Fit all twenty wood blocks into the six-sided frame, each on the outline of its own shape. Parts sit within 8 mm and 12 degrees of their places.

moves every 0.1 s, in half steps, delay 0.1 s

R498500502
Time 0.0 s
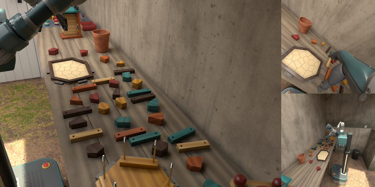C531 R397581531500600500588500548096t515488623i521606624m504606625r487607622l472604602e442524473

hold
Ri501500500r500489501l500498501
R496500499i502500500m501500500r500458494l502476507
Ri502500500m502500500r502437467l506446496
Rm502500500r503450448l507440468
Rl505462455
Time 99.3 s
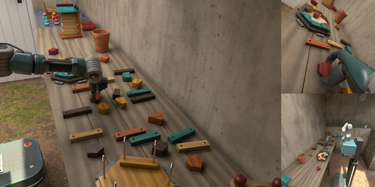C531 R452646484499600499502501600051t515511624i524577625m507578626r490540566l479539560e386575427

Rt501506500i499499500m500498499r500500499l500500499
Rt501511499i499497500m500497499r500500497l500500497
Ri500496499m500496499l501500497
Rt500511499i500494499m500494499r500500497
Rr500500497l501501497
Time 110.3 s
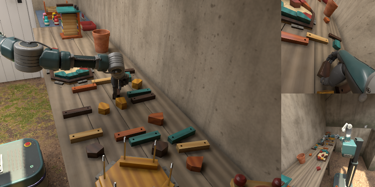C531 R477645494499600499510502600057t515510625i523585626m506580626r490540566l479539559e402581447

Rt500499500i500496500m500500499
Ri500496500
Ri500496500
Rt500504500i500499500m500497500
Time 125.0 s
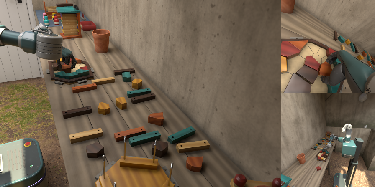C531 R401640549499600500599501510045t515515624i524575625m506576625r490543556l478542551e412581473

hold
hold
hold
R496498501500502498500t500505500i500497500m500498500
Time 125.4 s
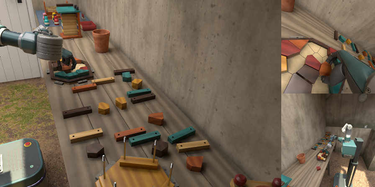C531 R401642549499600500599501510045t516515625i524575625m506575625r490543556l478542551e412581473

Rt499500500i500499500m500500501
R498500502500502500500t500499500i500501500m500501500
Rt500499500i500502500m500502500
R498498500t500498500i500503500m500502499
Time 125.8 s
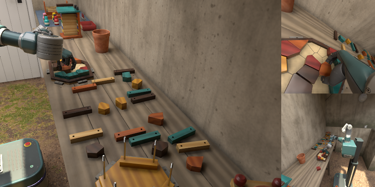C531 R402641549499600500600501509048t516513625i524576626m506577626r490543556l478542551e412581473

R496494499t500497500i500503500m500503500
R496486501t500493500i500509500m500509500r500498504l500499503
R498476500500498500500t500490500i500512500m500512500r500499503
R505462495500494500500t500493500r500498507l501498506e499470475
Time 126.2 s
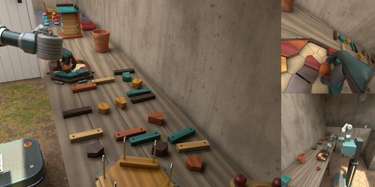C531 R401640549499600500600501509060t516508625i524583626m506583626r490542558l478541552e412580473

R517452485500488500500l500499504
R539460467500480500500r500500504l500500503
R561474448500472500500r500500502l500500502
R578486429500466500500r500500502
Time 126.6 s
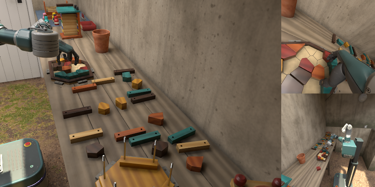C531 R406632545499600500598501518072t516503625i524590626m506590625r490541563l478540557e410575464

R590488419500462498500
R592490413500462498500l501500501e415492376
R590492409500462498500r500500501e417494399
R585494406500462498500e424498419
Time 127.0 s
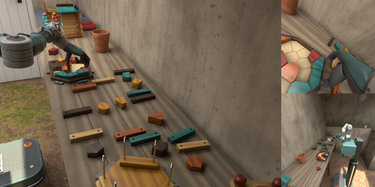C531 R426630526499600499589501545073t515503625i524590626m506590625r490541565l479540559e391573431

R581496403500460498500
R576498398500460498500
R571500395500462498500
R565502392500462500500
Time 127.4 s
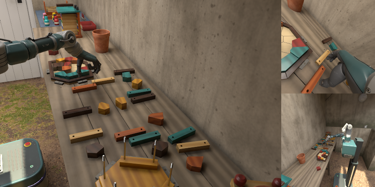C531 R443630505499600499573501568073t515503625i524590626m506590625r490541566l479540559e379573421

R561504389498460500500
R556506386498460498500
R550506387500460498500
R544508394500462498500
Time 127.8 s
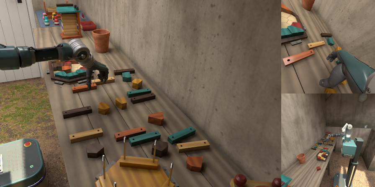C531 R457631481499600499551501586073t515503625i524590626m506590625r490541566l479540559e377573420

R537510409500464500500
R524516435498472500500
R514520460498482498500
R504520480498490498500
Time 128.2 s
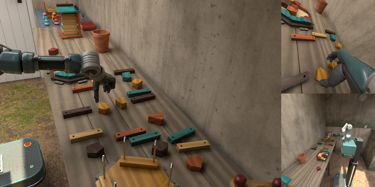C531 R464634464498600499531501595073t515503625i524590626m506590625r490541566l479540559e382574423

R499514494
R498508502
hold
hold
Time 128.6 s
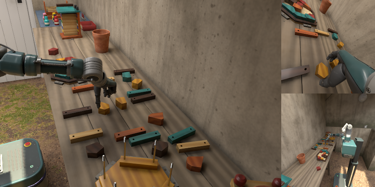C531 R465637462499600499528501596073t515503625i524590626m506590625r490541566l479540559e383575424

hold
R498506502t500504500i500496500m500495500
R498514502500498500500
R500524502500496500500m500495500
R500528502500496500500t499503500i500496500m500495500
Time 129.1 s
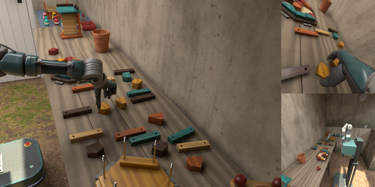C531 R465639462499600499527501596066t516506625i524587626m506586625r490541566l479540559e384575425

R498524502t499503500i500496500m500495500
R498518502t500503500i500496500m500495500
R498508502t500503500i500496500m500495500
Rt500503500i500495500m500495500
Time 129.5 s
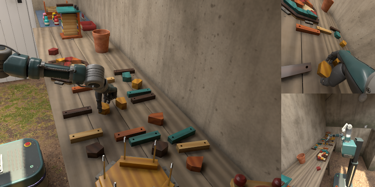C531 R465644462499600499526501597057t515509625i524583626m506580625r490541566l479540559e385576426

Rt500504500i500495500m500495500
Rt500504500i500495500m500495500
Rt500504500i500494500m500495500
Rt500504500i500494500m500495500
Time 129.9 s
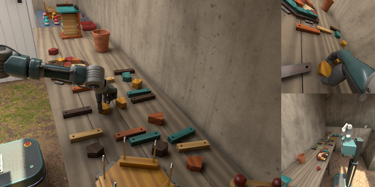C531 R465644462499600499526501597047t515513625i524576626m506574625r490541566l479540559e385576426

Rt500500499i500494500m500495500
Rt500504499i499498499m500499499
Rt501510499i499498499m500498499r500500498l500500499
Rt501514499i499497499m500498499r500500497l500500497
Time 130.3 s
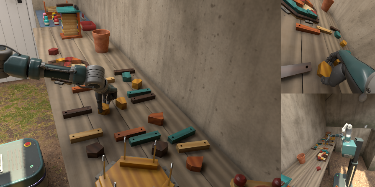C531 R465644462499600499526501597044t515513624i524573625m506571625r490541566l479540559e385576426

Rt501512499m500496499
R496498501i500493499m500494498r500500497l501500498
Rr500500497l501501498
R496496501l501501498
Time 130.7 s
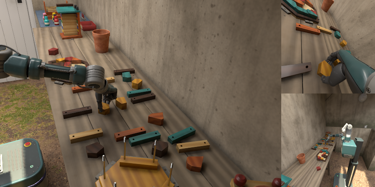C531 R465644462499600499526501597043t515515624i524574625m506572625r490541563l479540556e385576426

R498484502i499494499r500500497l500500498
R498470502500498500500l500500498
R493452507500492500500r500501497l500500498
R488440512500484500500
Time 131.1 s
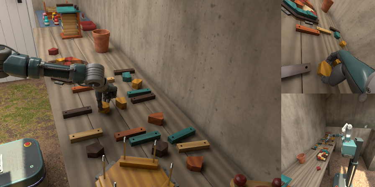C531 R465640463499600499524501597043t515515624i524573625m507571625r490541559l479540553e384575425

R481440525500470500500r499501498l500501498
R474448540500456500500
R467466555500444500500
R462482562500440502500r500501499
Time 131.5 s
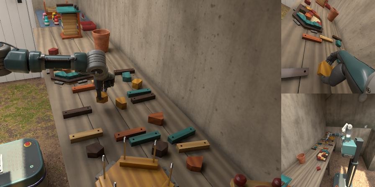C531 R462630467499600499505501600043t515515624i524573625m507571625r490542557l479541551e386574427

R459490566500438502500
R457492565500438500500e533494533
R457494565500440500500
R459494566500440500500
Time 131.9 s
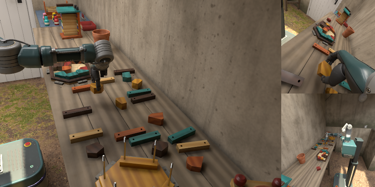C531 R454628481499600499461501592043t515515624i524573625m507571625r490542556l478541551e392574433

R459496566500440502500
R459496566500440502500
R457496565500440500500
R458498563500438500500
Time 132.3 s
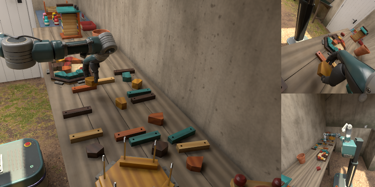C531 R446627496499600499421500562043t515515624i524573625m507571625r490542556l478541551e400575443

R460498564500438500500
R459498566500440500500e532498557
R459498566500440502500e526494556
R457500565500440502500e527494560
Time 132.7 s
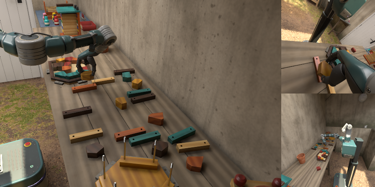C531 R437626509499600499402500521043t515515624i524573625m507571625r490542556l478541551e407574455

R459500566500440500500
R460500564500440500500e523486563
R459500566502440500500
R457504565500440500500
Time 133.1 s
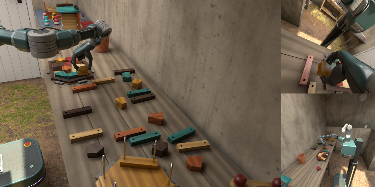C531 R430626523499600499403499477043t515515624i524573625m507571625r490542556l478541551e411572468

R458506563500438500500
R460502564500438500500
R460502564500440500500
R460504564500440500500
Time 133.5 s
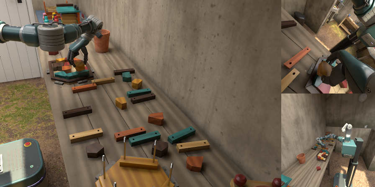C531 R423628535499600499419499441043t515515624i524573625m507571625r490542556l478541551e414573479

R463504558500442500500e494400586
R468504551500446500500e490408575
R477502534500460498500e492460551
R482512521502472500500e498502524
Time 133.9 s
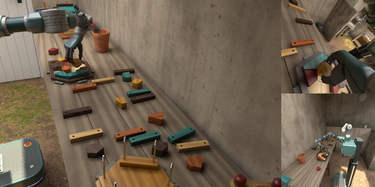C531 R415629548499600499455498411043t515515624i524573625m507571625r490542556l478541551e413559498

R494514509502486500500
R497510504
R496504501
hold
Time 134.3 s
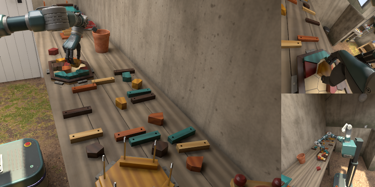C531 R414631550499600499463499407043t515515624i524573625m507571625r490542556l478541551e413560499

hold
hold
R498500502
R496504501
R496506501
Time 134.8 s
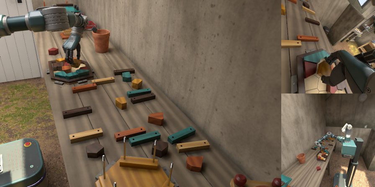C531 R413632550499600499462499407043t515515624i524573625m507571625r490542556l478541551e413561500

R496506501
R498508502
R498508502
R498508502
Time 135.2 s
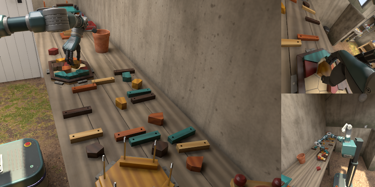C531 R413634550499600499462499407043t515515624i524573625m507571625r490542556l478541551e413562500

R498508500
R498508500
R496508497
R497508495
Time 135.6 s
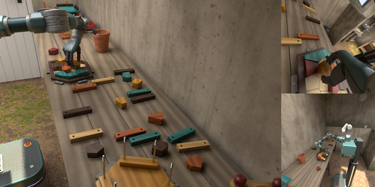C531 R413636550499600499463499407043t515515624i524573625m507571625r490542556l478541551e413563500

R497508495
R497508495
R497508495
R498508498
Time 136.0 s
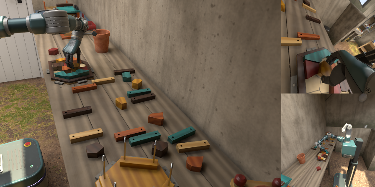C531 R413637549499600499462499407043t515515624i524573625m507571625r490542556l478541551e413564499

R498508500
R498508500
R498508500
R498508502
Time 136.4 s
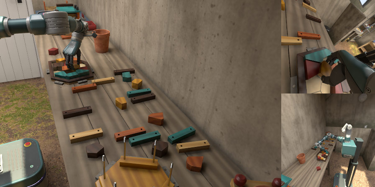C531 R413639549499600499463499407043t515515624i524573625m507571625r490542556l478541551e414565499

R498508502
R498508502
R498508500
R496506499
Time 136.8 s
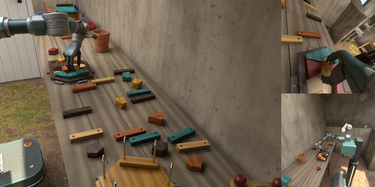C531 R413641549499600499463499407043t515515624i524573625m507571625r490542556l478541551e414566499

hold
hold
hold
R498498502498502500500t500506500i500497500m500497500
Rt501500500i500499500m500499500
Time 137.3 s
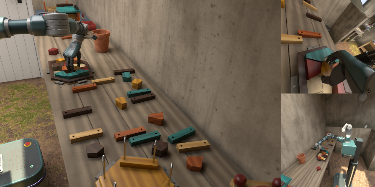C531 R413642549499600499462499408043t515515624i524574625m507572625r490542556l478541551e414566499

R498498502500502500500t500499500i500501500m500501500
Rt500499500i500502500m500502500
R498498500t500499500i500503500m500503500
R498496500t500498500i500503500m500503500
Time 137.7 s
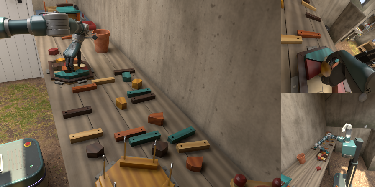C531 R413642549499600499461499408047t515513625i524576626m507574626r490542556l478541551e414566499

R496486499500498500500t500493500i500509500m500511500r500500503l500500502e499488504
R495474503t500491500i500511500m500513500r500499504l500499503
R490460510500506500500t500495500r500497504l501498506
R480454521500516500500r500499505
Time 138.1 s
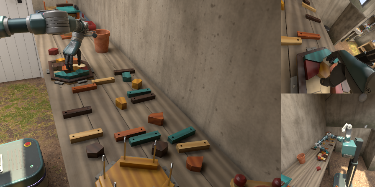C531 R413637549499600499460498408067t515505625i524587626m507586626r490541560l478540554e413563499

R463462546500530500500r500499504l500500503
R446476571500544500500r500501503l500500502e492500551
R428486592500556500500r500500502l500500502e489502561
R417490605500560498500r500500502e485506568
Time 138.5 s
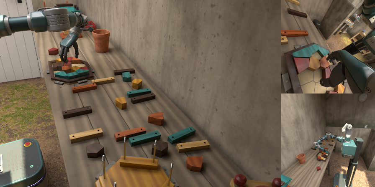C531 R405631560499600499440498420067t515505625i524588626m507588626r490540564l479540558e412562505

R412494612500562500500e481510568
R411496614500562500500r500500501e479516567
R411500614500564500500e477516567
R411502614502564500500e474508560
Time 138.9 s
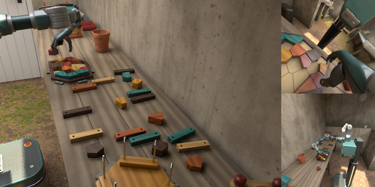C531 R385630586499600498408499460067t515505625i524588626m507588626r490540566l479540559e407564523

R411506614502562498500e470506560
R412506612502562498500e471520558
R420508603502560500500e475528548
R430512589502556500500e478532539
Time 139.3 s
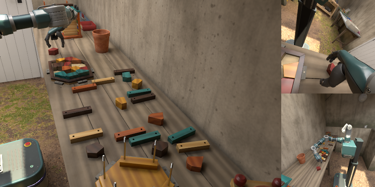C531 R367631610500600498400500503067t515505625i524588626m507588626r490540566l479540559e401567535

R451518564502544498500e488538522
R468524539504530499500
R486522518
R495518505502504500500e498532502
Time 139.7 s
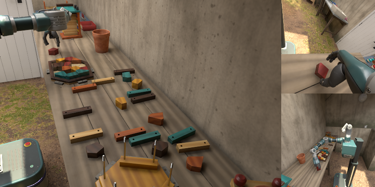C531 R360635619500600499404500526067t515505625i524588626m507588626r490540566l479540559e399573539

R498510500e500526500
Re500512498
hold
hold
